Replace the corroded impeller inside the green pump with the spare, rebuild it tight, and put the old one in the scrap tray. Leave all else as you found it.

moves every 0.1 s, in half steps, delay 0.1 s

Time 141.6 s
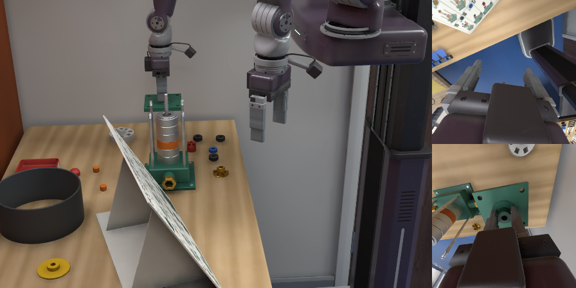C526 R461683689501600500493500600030e489563689 L527641549500600500550500587094e537515557

R493578569
R494584555
R497584539
R501570521
R501550508
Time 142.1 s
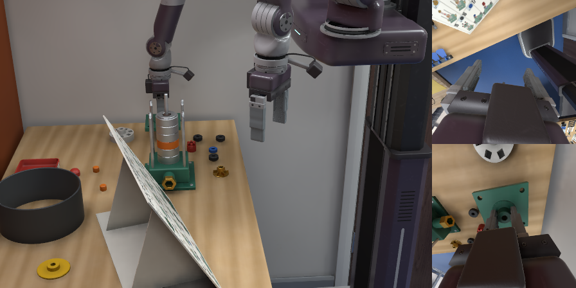C526 R459706704501600500493501600030e491588697 L527641550500600500550500587094e537515557

R502532501
R503516500
R500502500
R501496498
hold
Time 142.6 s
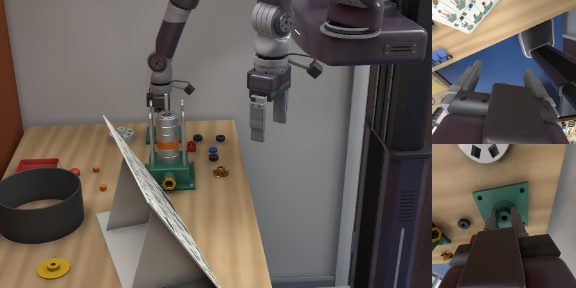C526 R459713704500600500493500600030e492594697 L528641549500600500550500587094e537515557

hold
R503502500500500500518 L488502521500496500500
R503498500 L473504545500492500500e475504537
R503476500e498498499 L459506570500488500500e472510560
R504448501500498500500e490444502 L449508585500484500500e469512573
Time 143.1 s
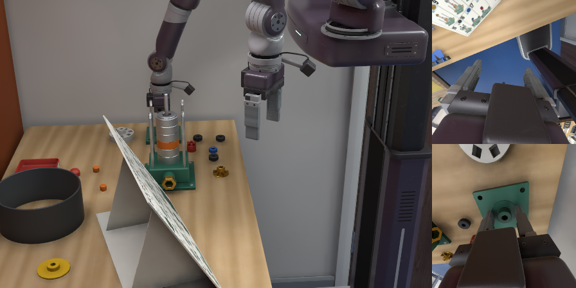C526 R459712704500600500493500600048e492593697 L522643558500600500545500589094e533517564

R519424505499490502500 L444508594500482500500
R538410508500482500540 L442508597502482501500
R556408510501478498540 L442508597502482501500
R571414511500478497516 L443510595502482501500
R577416514500478497500 L442508597502482501500
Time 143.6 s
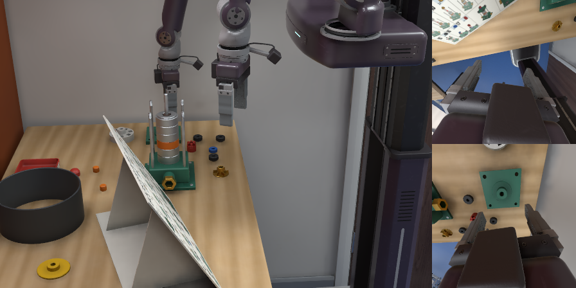C526 R469690706499600500478500598093e492566700 L507646582501600499529500596094e522520584

R578418515500476497500 L440508598502482501500
R578418515500476497500 L440510598502482501500
R580416513500476497500e536412519 L440510598503482503500
R578418512500478497500e539414519 L443510595503482503500e482528560
R578416512500478497500 L442510597503482503500e488534560
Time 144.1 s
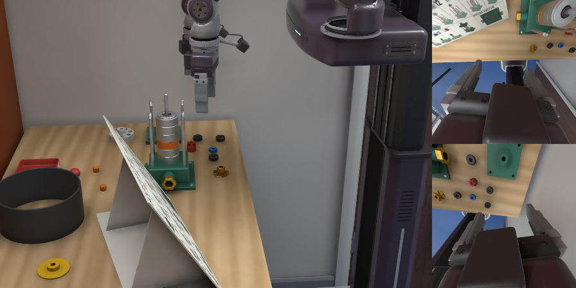C526 R488668710499600500458499591093e502541705 L491648608500600499513501599094e515526602

R581418512500476497500 L443510595502482501500e489540555
R578416512500476497500 L443508595502484501500
R575420512500478497500 L445510592503484503500
R571426511498480499500e570432503 L449508585503484503500
R556442507498484499500e561448498 L460506565503486500500
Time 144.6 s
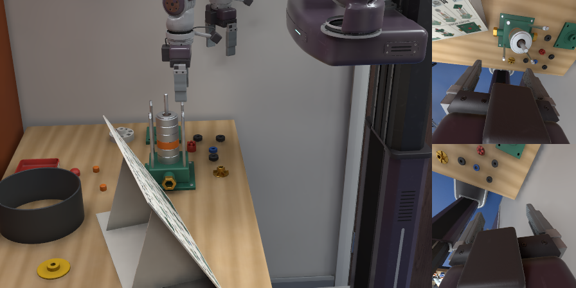C526 R507647713499600500440499580093e519520707 L476652632500600499498501600094e512537616

R540458504498488499500e542464496 L473504543502492501500
R523480501e517484498 L486500520503496503500
Re503496500 L492498509
R504498498
hold
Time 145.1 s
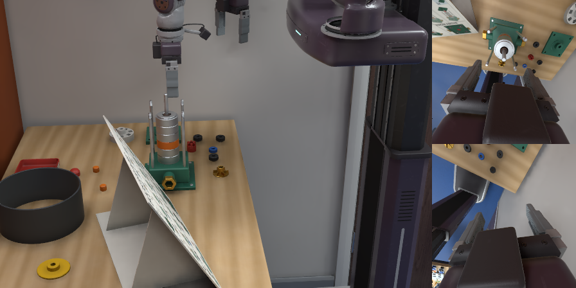C526 R512642714500600500436500577093e525516707 L472652639500600500493500600094e511541619

hold
hold
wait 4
R503498497
R502498494 L503498497
hold
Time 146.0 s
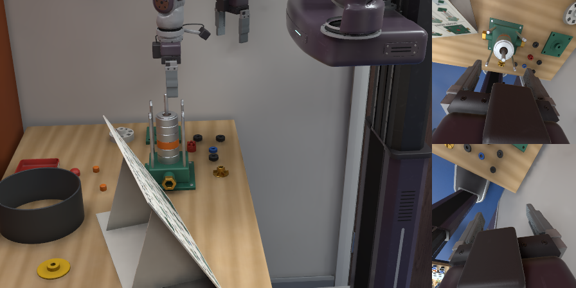C526 R512642714500600499436500577093e525515707 L472652639500600500493500600094e511541619

hold
hold
L488514493500500500479
L475532490
L479550491
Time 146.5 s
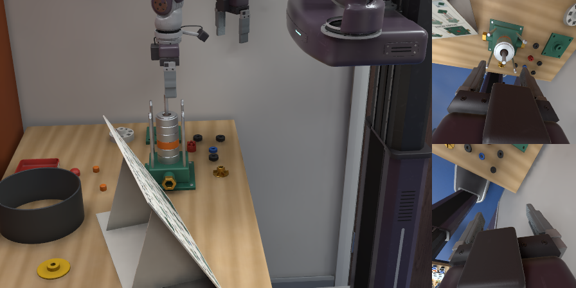C526 R513642714500600499436500577093e525515707 L469656638500600500493500600073e508544619

L489562494
L498566496
L503560497
L504546498
L504532498
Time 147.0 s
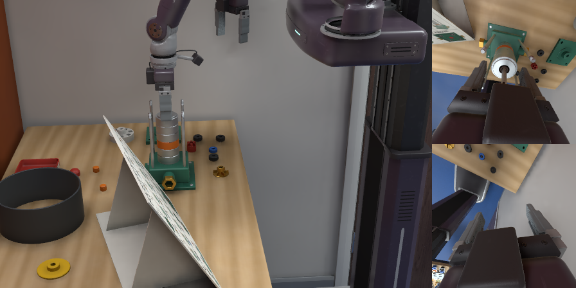C526 R512642714500600499436500577093e525515707 L467671637501600500493500600073e505558620

L503516497
L501504498
hold
L503498500500500500460
L503498497500500500460
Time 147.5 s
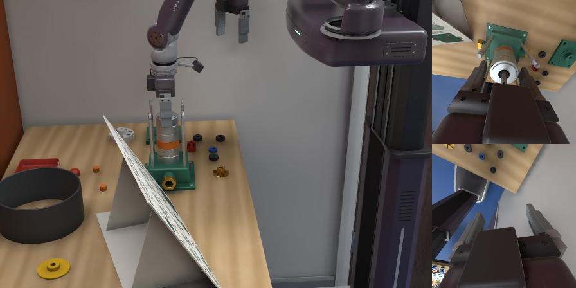C526 R512642714500600499436500577093e525515707 L467674637500600500493500600062e504560620

L503498497500500500460
L503498497500500500490
L503498497500500500490
L503498497500500500490
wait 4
L501476498
L501452498
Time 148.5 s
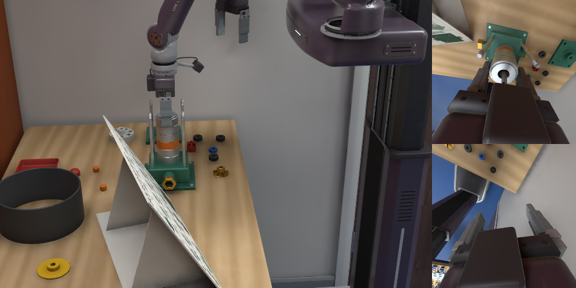C526 R512642714500600499436500577093e525515707 L468673637500600500493500600059e505559620

L501436498
L504432498
L503428500
R501498496 L501428498500502500500
R491500480500504500500 L504430495500504500500
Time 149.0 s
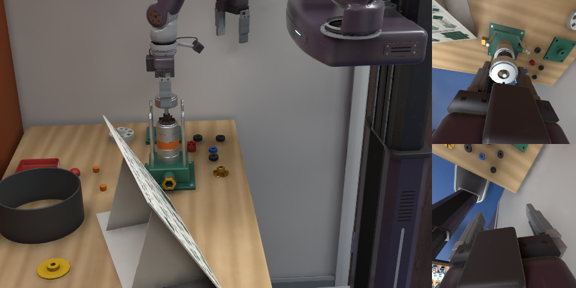C526 R513642714500600499436500577093e525515706 L468657637500600500494500600059e508544618

R480504458500510500500 L510432485500508500500
R468508432500516500500 L525450463500512500500
R459508415500518500500e461512437 L539470439500514500500
R455508406500520500500e463512428 L550484422498514499500
R452508404500522500500e470514426 L559490412498516499500
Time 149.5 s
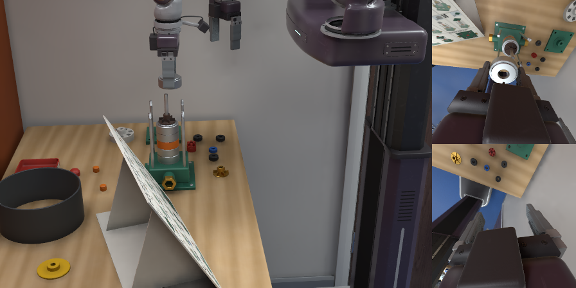C526 R504644699501600500446500584093e516518693 L473644628499600500503500600059e514531611

R452508404499522502500 L563492410498516499500
R452510404499522502500 L565492408498516499500
R452510404499522502500 L563492410498516499500
R453510405499522502500 L562494408498516499500
R452510404497520503500 L562494408498516499500
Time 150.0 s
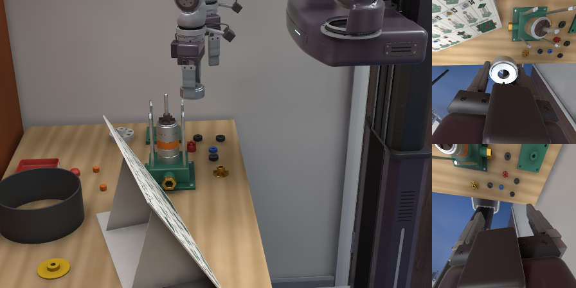C526 R491647675501600501464499593093e509523674 L489643604500600500518500598059e519522597

R453510405496520502500 L562494408498516499500
R453510405497522500500 L563492410498516499500
R453510405499522502500 L562492411497516500500
R455510409499520502500 L563494410497516500500
R461508419497518500500 L563494410498518499500
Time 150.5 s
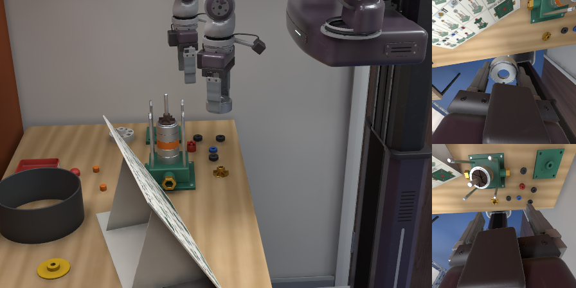C526 R478651650500600501483499599093e506531659 L505642580500600500532500595059e526517581

R470506439496514502500 L563494410498518499500
R479504459496510502500 L562492411498516499500
R491500480499506502500 L560492414498514499500
R496498492 L557494420498514499500
L546494437497512500500
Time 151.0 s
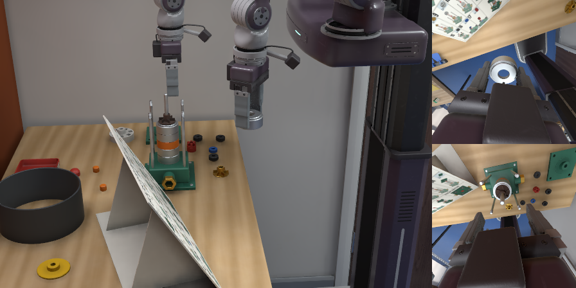C526 R472652638500600501493499600093e505535653 L521641557500600501546499589059e536515563

L531494456497508500500
L516496477
L505498494498502499500
hold
hold
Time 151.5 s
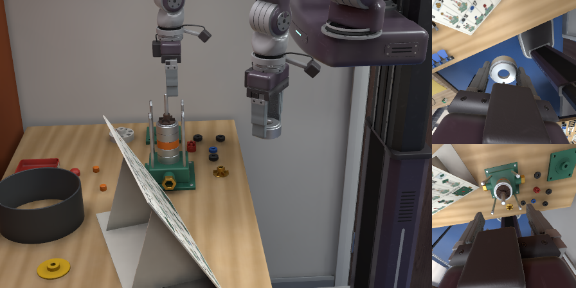C526 R472652638500600500493500600093e505535653 L526640549500600500551500586059e539515559

L502496501
hold
hold
hold
R502500504 L502496504
R502500507 L502496507
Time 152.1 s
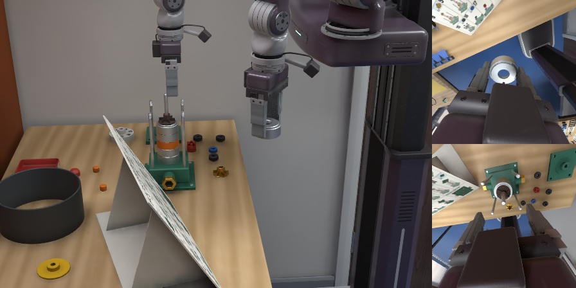C526 R472652638500600500493500600093e505535653 L526640549500600500551500586059e539515559

hold
hold
hold
R487512503500500500460
R475528503500500500460
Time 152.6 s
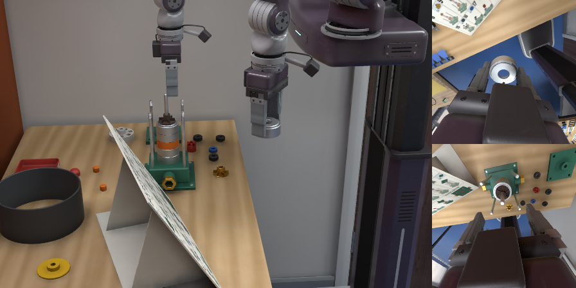C526 R472653638500600500493500600093e504536654 L526640549500600500551500586059e539515560

R477544502500500500460
R487556503499500502478
R496560502
R502556501
R503542500
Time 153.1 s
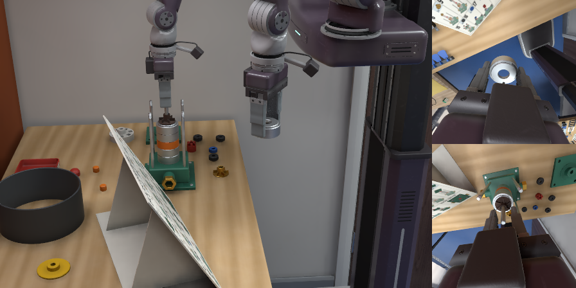C526 R467666638500600500493500600031e499549652 L526640549500600500551500586059e539515560

R503528503
R502512501
hold
R502498501
R502498504500500500469
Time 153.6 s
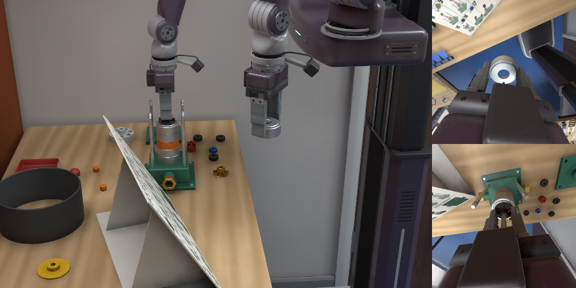C526 R467672638500600500493500600031e498552652 L526640549500600500551500586059e539515560

hold
hold
hold
hold
hold
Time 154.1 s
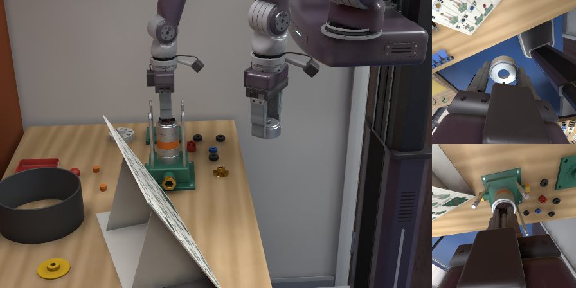C526 R467672638500600500493500600017e498552652 L526640549500600500551500586059e539515560

R502476504
R502452504
R503436505
R503430505
R503428505
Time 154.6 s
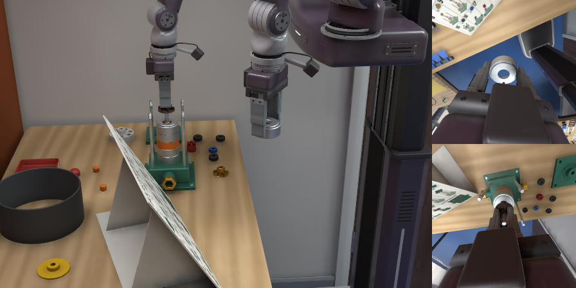C526 R467660638499600500493500600017e501542653 L526640549500600500551500586059e539515560

R503430505500502497500
R501430514500508497500
R499438530500514500500
R492454558500518500500
R486476584500522500500
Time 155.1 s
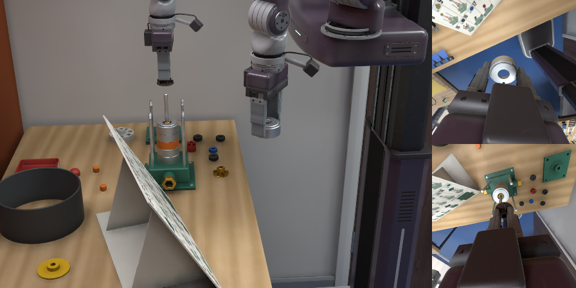C526 R466644644500600500502500600017e505530659 L526640549500600500551500586059e539515560

R481488603500524500500
R478492609502524501500
R481492606503522500500
R483492600503522500500
R488494578502516501500
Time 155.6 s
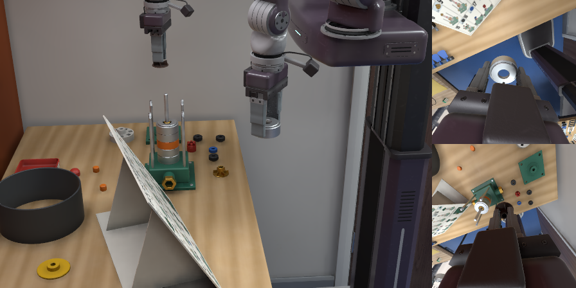C526 R461642671500600500523500597017e503528675 L526640549500600500551500586059e539515560

R493496553500510500500
R496496527500506500500
R498498512
hold
hold
